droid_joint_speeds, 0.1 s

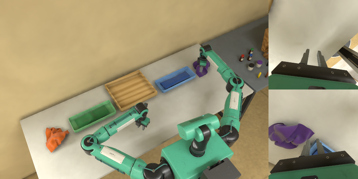R joints 95 50 -93 48 -89 93 -53, 711 -587 94, -1 -1 -100, -77 63 0, 22. L joints 89 37 -82 122 92 -97 25, 461 113 91, 0 0 -100, -86 -51 0, 29. Torso joints 554. Base. Camera -326 536 1566, 58 -28 -77, -46 -89 -2

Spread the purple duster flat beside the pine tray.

[-0.15, -0.02, 0.00, -0.12, 0.01, -0.14, 0.24, 0.80, 0.00, 0.00, 0.00, 0.00, 0.00, 0.00, 0.00, 0.74, 0.000, 0.000, 0.000, 0.00]
